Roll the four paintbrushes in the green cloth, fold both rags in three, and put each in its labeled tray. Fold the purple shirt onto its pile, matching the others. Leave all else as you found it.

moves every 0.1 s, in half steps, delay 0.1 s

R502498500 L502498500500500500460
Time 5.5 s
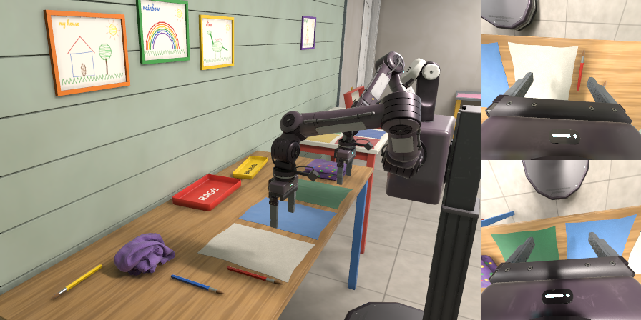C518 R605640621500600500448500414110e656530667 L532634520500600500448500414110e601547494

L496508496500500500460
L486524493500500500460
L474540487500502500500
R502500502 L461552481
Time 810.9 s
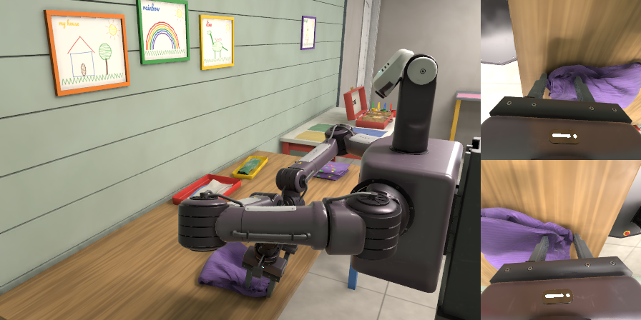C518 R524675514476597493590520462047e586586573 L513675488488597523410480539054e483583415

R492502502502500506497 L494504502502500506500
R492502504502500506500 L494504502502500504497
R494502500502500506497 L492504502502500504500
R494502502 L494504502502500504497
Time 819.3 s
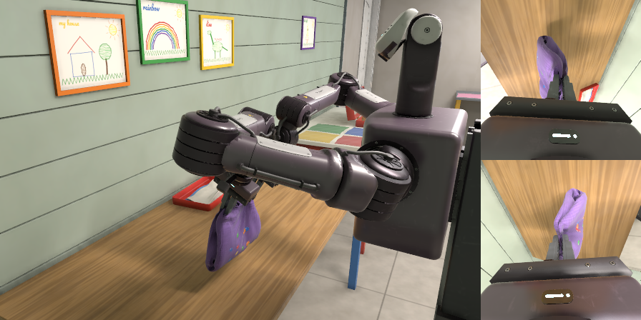C518 R505617520454588511574545450006e582542568 L489617497472588537425455549007e486542403

R514498433494514492500e456460456 L504500446494516494500
R516498435494514494500e460460451 L506500446492516494500
R516498437494516494500e462462449 L506498448492514494500
R516498439492516494500e466464447 L506498450494514494500
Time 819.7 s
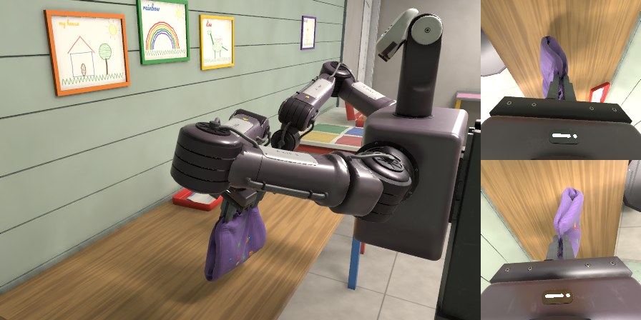C518 R507617505460591511571539441006e573533558 L490617485480592535430462560007e488544391

R516498437492514494500e470468447 L506500448494516494500
R516498437494514494500e474468445 L508500446492516494500
R516498435494514494500e472480447 L506498448492514494500
R516498437492514494500e470494455 L506498448492514494500
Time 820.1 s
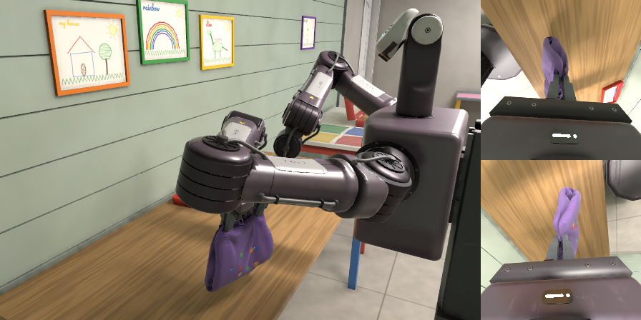C518 R510617492466593511565532431006e567525546 L491617473488594532435468569007e491546379

R516498437492516494500e472494457 L506498450494516494500
R516500439492516494500e480484447 L506498450494514494500
R516498437492514494500e482488449 L508500448492514494500
R516498437494514494500e478500455 L508498446492516494500
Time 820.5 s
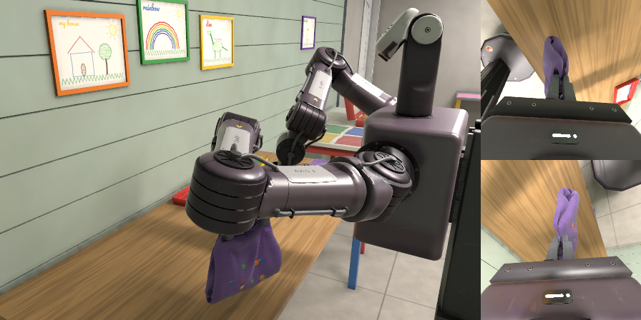C518 R513617478471595509558525422006e561522535 L491617462496596529442474577007e496549369

R516498437494514494500e476508457 L506498448492516494500
R516498437492514494500e476510459 L504500450492514494500
R516498443492514494500e481510463 L504498454494512494500
R514498449494512494500 L506498458494512496500
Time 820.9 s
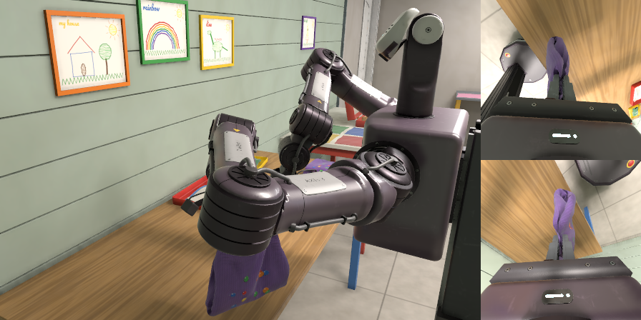C518 R516617463476597507550518415006e556523525 L492617450503597523450481585007e500552362

R511498460496510496500 L507498466494510496500
R509498470496508498500 L505498476496508496500e510494490
R507500486 L504498488e506494494
hold
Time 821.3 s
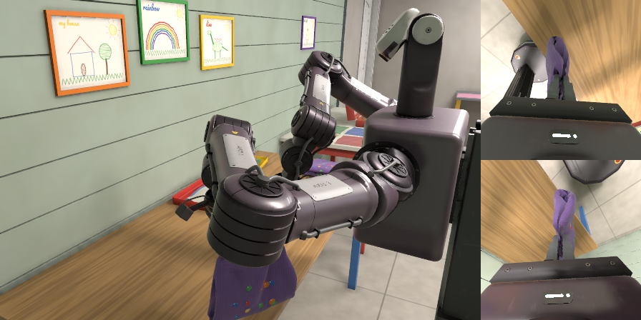C518 R518617455480598506544514412006e554524518 L493617443508598520456485588007e503553358

hold
R502498502
hold
hold
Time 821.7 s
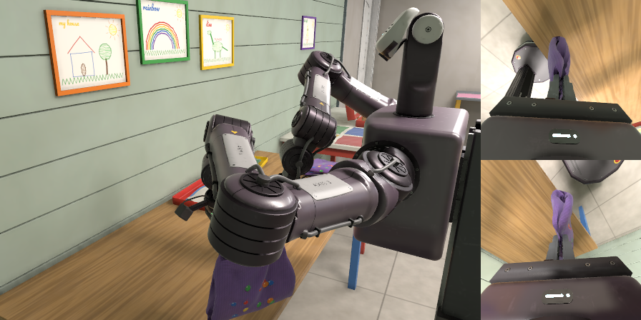C518 R518617455480598505544514412006e553524518 L493617443508598520456485588007e504553358

hold
R504498502
hold
hold
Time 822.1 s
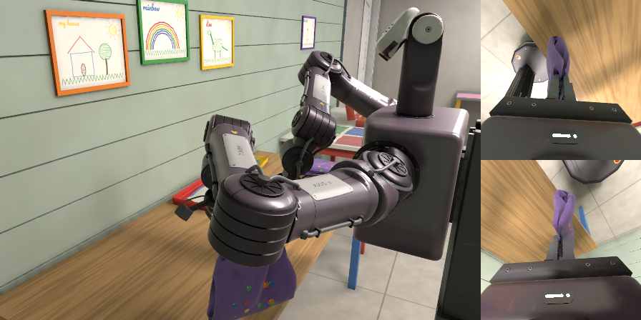C518 R518617455480598505545514412006e553524518 L493617443508598520456485588007e504553358

hold
hold
B500499499
B502495493
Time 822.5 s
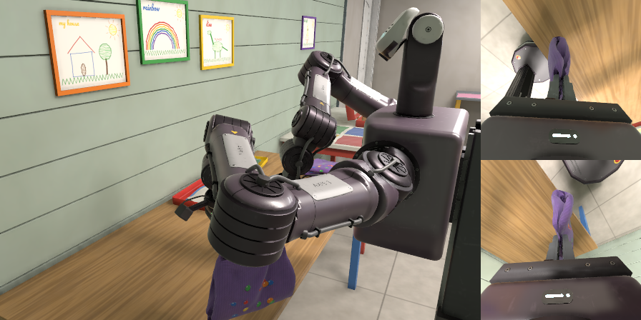C518 R518617455480598505544514412006e554524518 L493617443508598520456485588007e504553358

B504489484
B507482474
B509475465
L504498506 B511468456
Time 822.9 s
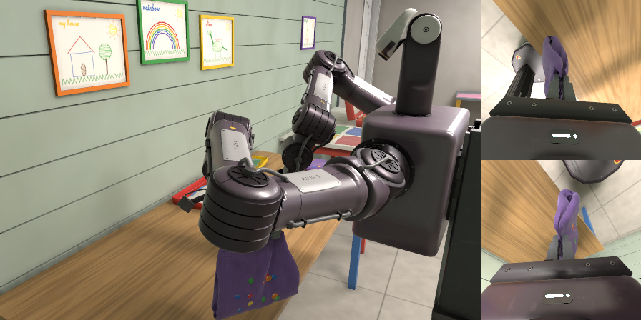C518 R520617466480598507539514409006e558524525 L494617455509598520461485591007e500552368

B513462447
B514458440
B515454434
B516450429
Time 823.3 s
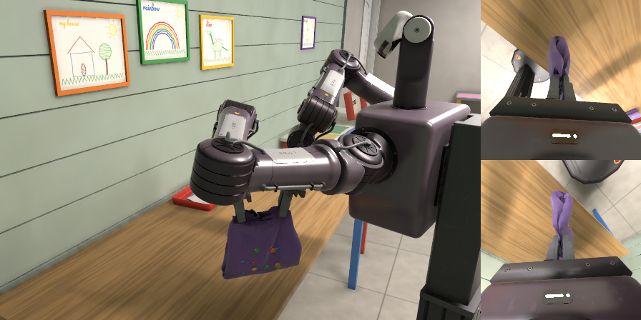C518 R529617498481598510523514404006e575524548 L501617491512598518477485596007e493552401

B517446425
B518444422
B518444421
B517444421
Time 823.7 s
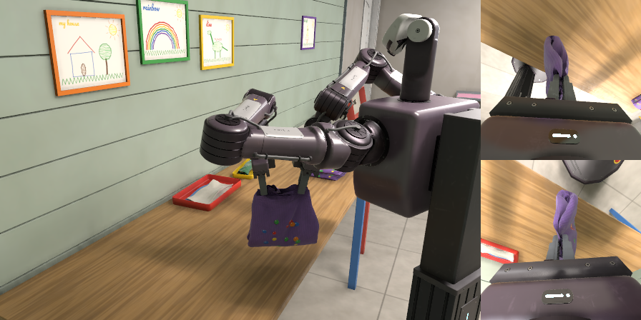C518 R549617537484598514500514401006e605524575 L521617537516598514500486599007e492552450

B517444422
B517446424
B516450428
B515453433
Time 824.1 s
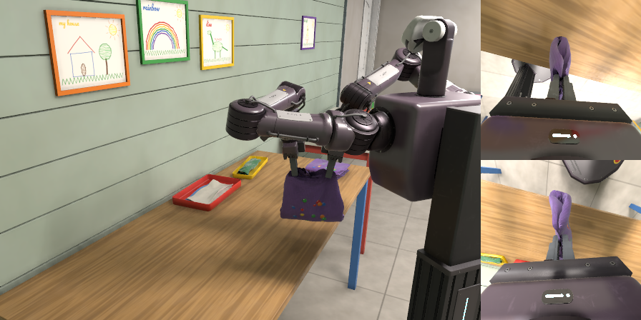C518 R579617571488598517477514404006e642524595 L552617578519598510523486596007e504553500

B514457439
B513462446
B511468454
B509474463
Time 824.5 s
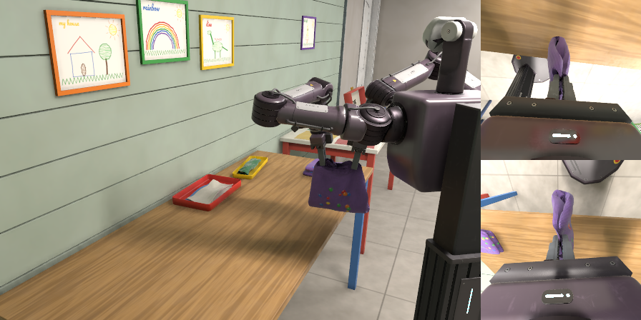C518 R607617592491598519460514409006e674524604 L581617604520598507540486590006e521553537

B507481473
B505488482
B502494492
hold
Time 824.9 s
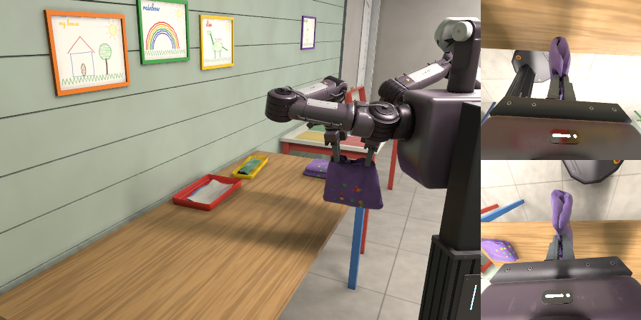C518 R620617599492598520453514413006e690524606 L595617613520598505547486587006e531553554

hold
hold
R506498500
hold
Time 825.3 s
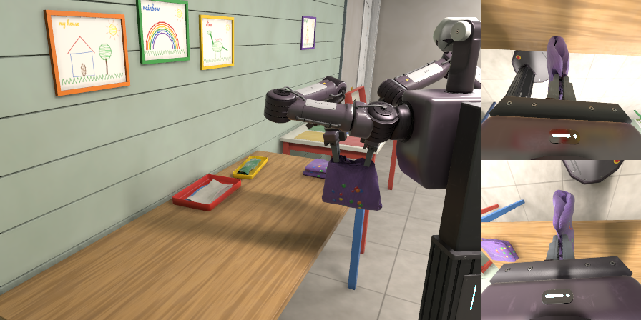C518 R619617599493598520454514413006e691524606 L594617612521598505547485587006e531553554

hold
hold
hold
hold
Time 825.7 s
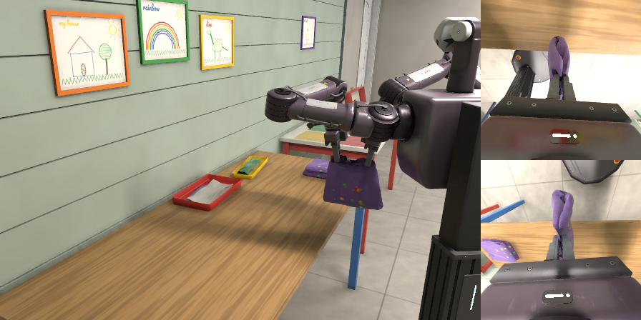C518 R619617599493598520453514413006e691524606 L595617612521598505547485587006e532553555

hold
hold
hold
hold
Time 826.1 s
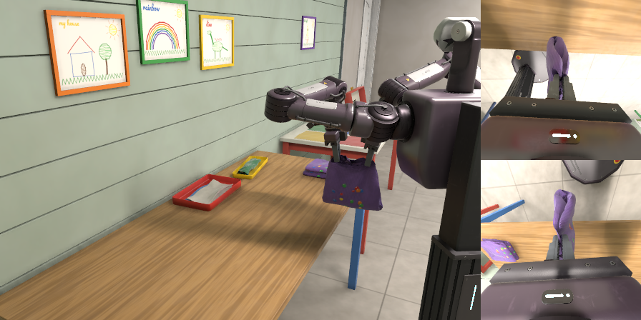C518 R619617599493598520454514413006e691524606 L595617612521598505547485587006e532553555

hold
hold
hold
hold
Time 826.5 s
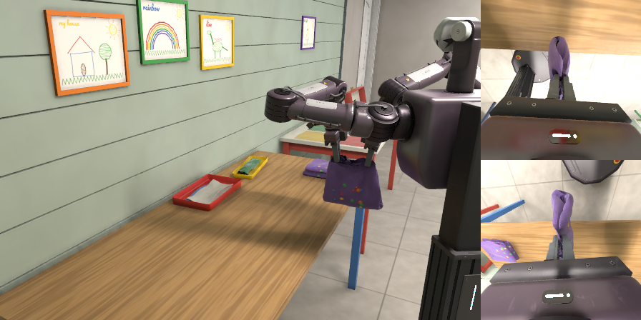C518 R619617599493598520454514413006e691524606 L594617612521598505547485587006e532553555

B503500500
B509500500
B515499500
B520499500
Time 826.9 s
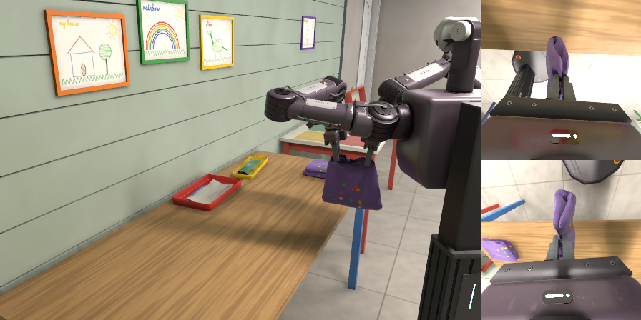C518 R619616601493598520454514413006e691524608 L594617614521598506547485587006e531553556

B525499500
B530499500
B535499500
B539499500
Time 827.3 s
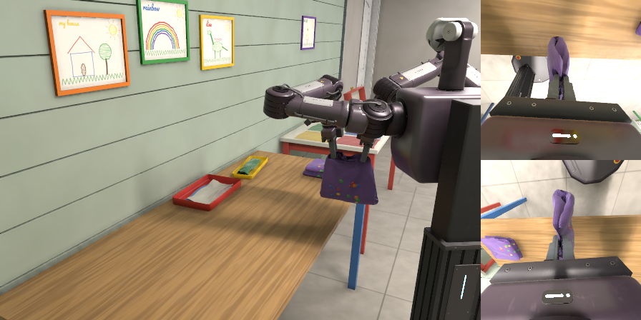C518 R619617613493598520453514413006e691524619 L594617627521598505547485587006e531552567

B543498500
B546498500
B549498500
B551498500
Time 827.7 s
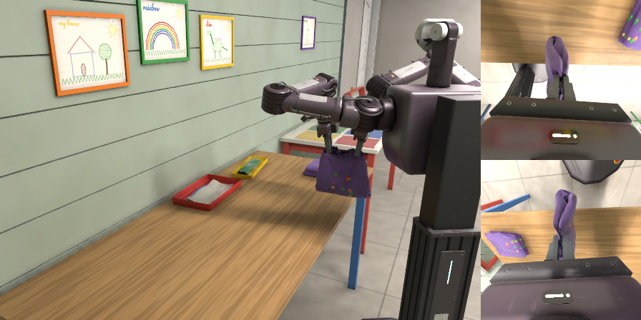C518 R618617633493598520454514413006e690524637 L594617646521598505547485587006e531553586

B553498500
B554498500
B555498500
B555498500
